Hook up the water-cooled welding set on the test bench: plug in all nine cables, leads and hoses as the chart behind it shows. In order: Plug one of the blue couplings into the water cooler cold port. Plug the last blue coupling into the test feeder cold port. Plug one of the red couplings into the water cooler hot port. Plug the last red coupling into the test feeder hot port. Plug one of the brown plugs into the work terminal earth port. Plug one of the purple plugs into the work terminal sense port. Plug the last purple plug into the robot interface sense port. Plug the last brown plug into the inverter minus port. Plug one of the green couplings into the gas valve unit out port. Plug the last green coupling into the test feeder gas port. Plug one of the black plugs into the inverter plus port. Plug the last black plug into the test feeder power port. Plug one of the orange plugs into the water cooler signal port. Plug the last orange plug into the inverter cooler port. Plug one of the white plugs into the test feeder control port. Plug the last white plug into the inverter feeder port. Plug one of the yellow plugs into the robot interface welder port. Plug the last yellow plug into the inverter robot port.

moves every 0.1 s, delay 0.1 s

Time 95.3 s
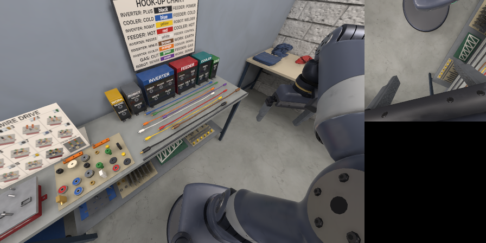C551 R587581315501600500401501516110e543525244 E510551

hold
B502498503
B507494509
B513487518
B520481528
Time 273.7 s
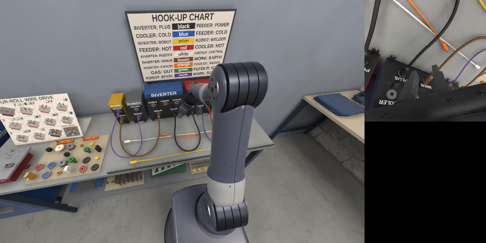C548 R498636383462591517459500409030e533536304 E492548

R466528483500488501500
R472539485500489501500
R477546487500488500500
R482545489500488500500
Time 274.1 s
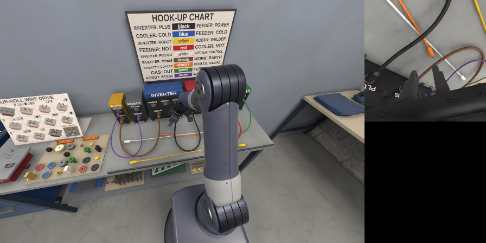C548 R484650377459591510477500403030e526539310 E492548

R490528494500492501500
hold
R501499499
hold
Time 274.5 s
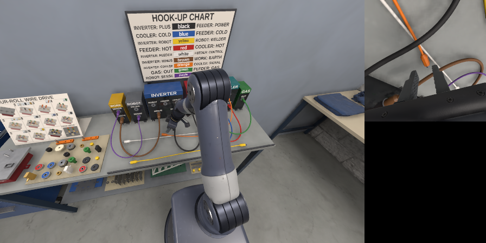C548 R480660374458591505486500401030e522545317 E492548

R500501500500500500497
R491512501
R482523502
R484527502
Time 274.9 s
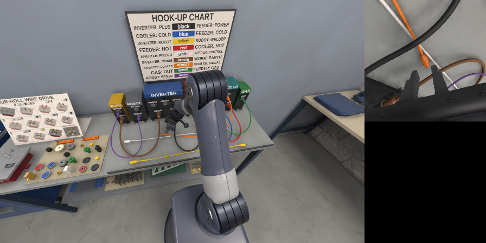C548 R477664375458591505486499401027e521547318 E492548

R492525501
R499519500
R501511500
R502505507
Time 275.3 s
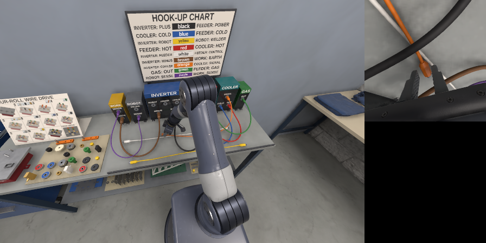C548 R474674376458591505486499401027e517553324 E492548

R503502513
R502503509
R501504502
hold
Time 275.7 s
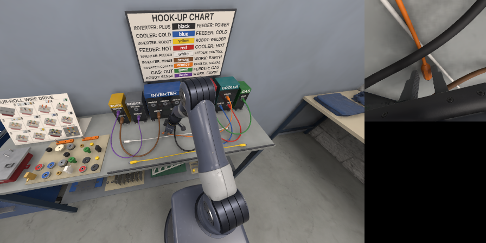C548 R474676379458591505486499401027e517556327 E492548

hold
R501500499500500500473
hold
hold
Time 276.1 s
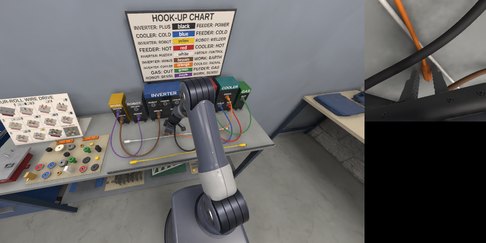C548 R474676379458591505486499401027e517557328 E492548

hold
hold
hold
hold
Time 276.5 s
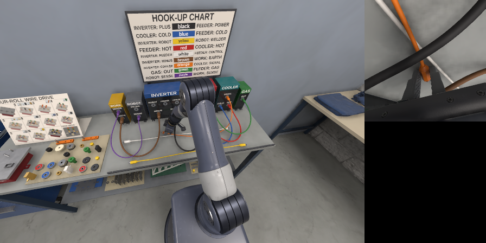C548 R474676379458591505486499401019e517557328 E492548

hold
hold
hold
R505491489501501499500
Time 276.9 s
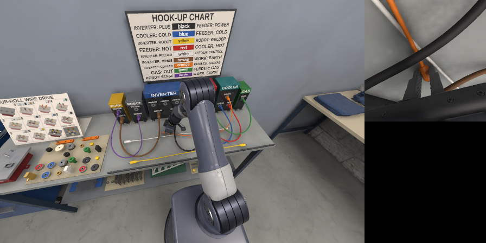C548 R474676379458591505486499401018e517557328 E492548

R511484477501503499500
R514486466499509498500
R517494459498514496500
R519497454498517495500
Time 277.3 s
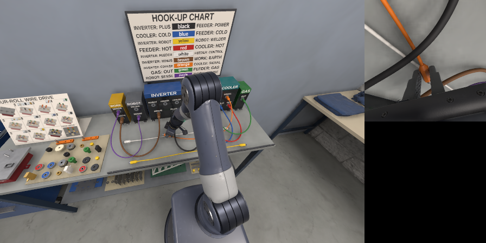C548 R479672368461592509477499403019e518549321 E492548

R522496452498517496500
R525494453498517496500
R528493456498517495500
R531491462497517495500
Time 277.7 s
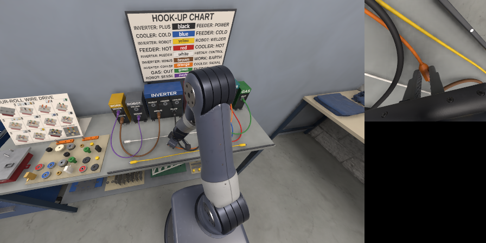C548 R489670349470594515452499412018e520540308 E492548

R533490470497517496500
R535489480497518496500
R535487490496518496500
R529484503496517496500
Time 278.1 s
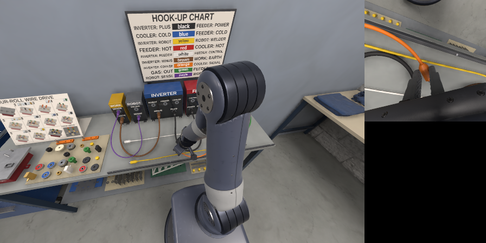C548 R503665337480596518431499428018e526533296 E492548

R522480516497516496500
R511475531500515498500
R501471542504513501500
R493472546505511502500
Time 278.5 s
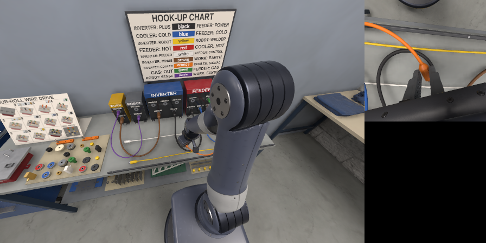C548 R510656346488597520416501446018e531530289 E492548

R489474548505510502500
R488479548504509502500
R488482549504509502500
R489486551505510502500
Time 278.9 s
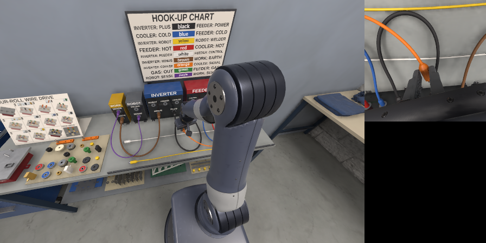C548 R505645367488595528409501459018e531531292 E492548

R489490552505509502500
R490494553505509502500
R491496553505509502500
R492497549505509502500
